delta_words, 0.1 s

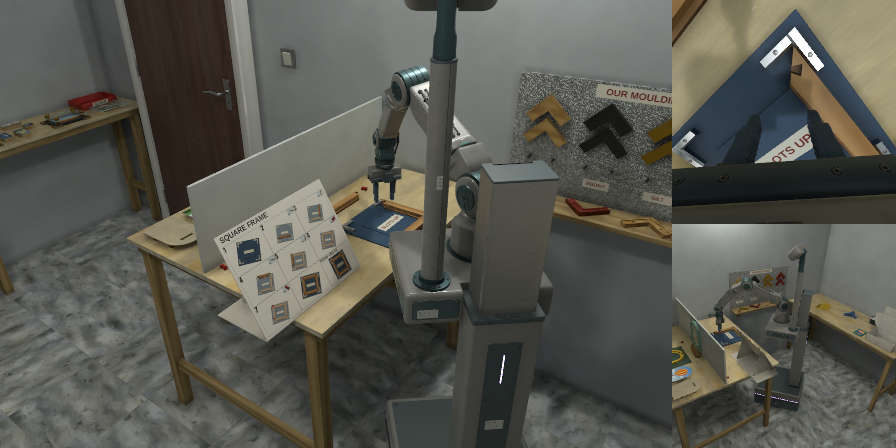R 137 905 1765, -1 100 -2, 96 2 27, 48. Base. Camera 972, -2 50 87, 100 4 0

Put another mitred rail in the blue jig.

R left 51 up 1 away 15 cw 17 tipright 1 B500500500
